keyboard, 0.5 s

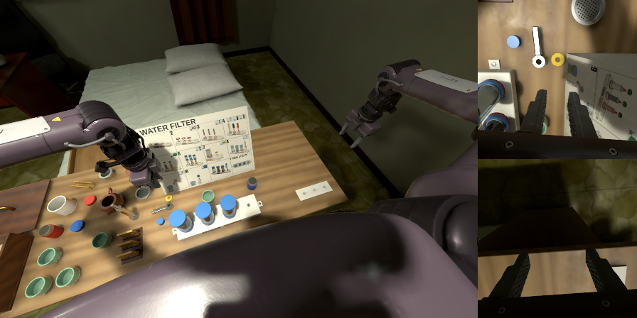R 470 553 461, 0 100 0, 32 0 -95, 66. L -289 533 251, 0 100 0, -23 0 97, 25. Base. Camera 1483, 0 84 54, 100 0 0

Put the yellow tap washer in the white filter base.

L> d12 f8 s4 q8
